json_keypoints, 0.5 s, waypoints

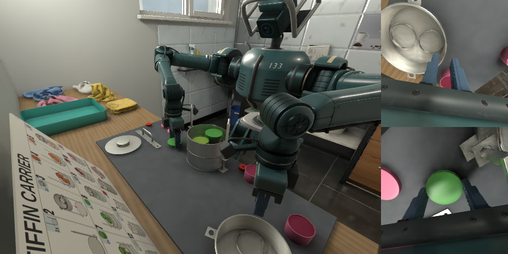R 438 -149 29, 0 1 -100, 33 94 0, 63. L 526 273 109, 0 0 -100, -90 -43 0, 22. Base. Camera 815 368 433, -59 -66 -47, -75 66 1
{"right": {"points": [438.5, -149.8, 148.7, 424.5, -188.2, 28.6, 451.8, -110.2, 28.9]}, "left": {"points": [526.8, 273.3, 229.0, 507.4, 264.2, 109.1, 545.2, 282.1, 108.9]}, "base": [0.0, 0.0, 0.000]}

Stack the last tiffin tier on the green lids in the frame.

{"right": {"points": [439.6, -151.5, 267.6, 426.6, -185.4, 147.6, 451.3, -117.0, 147.6]}, "left": {"points": [526.3, 273.4, 229.3, 506.9, 264.2, 109.4, 544.7, 282.2, 109.2]}, "base": [0.3, -0.4, 0.000]}
